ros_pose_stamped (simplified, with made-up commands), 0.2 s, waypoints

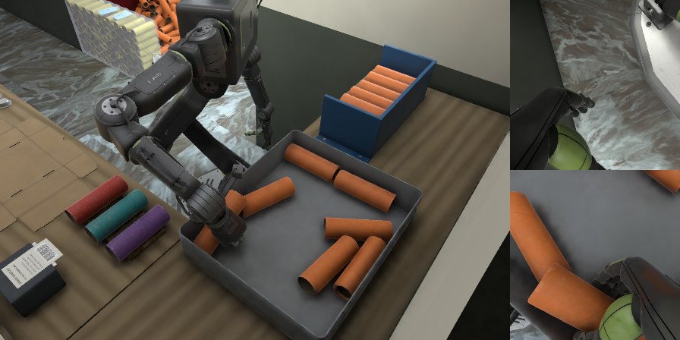R 165 -547 862, -49 53 -70, 78 -10 -62, 61, tips 15 8 125, 21 84 125, 4 84 126, -13 84 122, -27 85 111. L 36 343 355, -68 15 -72, -74 -9 67, 96, tips 15 12 123, 21 -106 124, 4 -106 125, -13 -107 122, -28 -104 102. Base. Camera 397 -1139 1685, -17 68 -71, 97 23 -1
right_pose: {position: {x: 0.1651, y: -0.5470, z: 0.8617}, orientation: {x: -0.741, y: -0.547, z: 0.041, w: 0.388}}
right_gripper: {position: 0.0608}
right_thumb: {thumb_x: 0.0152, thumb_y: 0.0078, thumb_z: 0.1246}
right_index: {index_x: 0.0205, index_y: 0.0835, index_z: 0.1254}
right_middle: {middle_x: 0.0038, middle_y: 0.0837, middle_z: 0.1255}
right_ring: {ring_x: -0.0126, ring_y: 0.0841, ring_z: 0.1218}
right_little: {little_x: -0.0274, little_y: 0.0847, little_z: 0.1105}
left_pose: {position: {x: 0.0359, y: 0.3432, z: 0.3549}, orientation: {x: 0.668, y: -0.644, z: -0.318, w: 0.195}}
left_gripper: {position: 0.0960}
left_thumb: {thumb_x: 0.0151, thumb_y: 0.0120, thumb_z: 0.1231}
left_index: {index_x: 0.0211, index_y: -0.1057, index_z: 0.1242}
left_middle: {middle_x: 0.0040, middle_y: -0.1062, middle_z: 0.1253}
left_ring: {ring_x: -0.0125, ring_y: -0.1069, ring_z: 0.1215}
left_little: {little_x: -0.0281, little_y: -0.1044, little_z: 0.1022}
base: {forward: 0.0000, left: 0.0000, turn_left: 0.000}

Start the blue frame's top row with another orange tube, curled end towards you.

right_pose: {position: {x: 0.1652, y: -0.5474, z: 0.8546}, orientation: {x: -0.741, y: -0.551, z: 0.043, w: 0.382}}
right_gripper: {position: 0.0534}
right_thumb: {thumb_x: 0.0152, thumb_y: 0.0138, thumb_z: 0.1246}
right_index: {index_x: 0.0205, index_y: 0.0816, index_z: 0.1254}
right_middle: {middle_x: 0.0038, middle_y: 0.0827, middle_z: 0.1255}
right_ring: {ring_x: -0.0126, ring_y: 0.0791, ring_z: 0.1218}
right_little: {little_x: -0.0274, little_y: 0.0807, little_z: 0.1095}
left_pose: {position: {x: 0.0368, y: 0.3441, z: 0.3538}, orientation: {x: 0.667, y: -0.644, z: -0.318, w: 0.196}}
left_thumb: {thumb_x: 0.0150, thumb_y: 0.0120, thumb_z: 0.1231}
base: {forward: -0.0005, left: -0.0002, turn_left: 0.000}
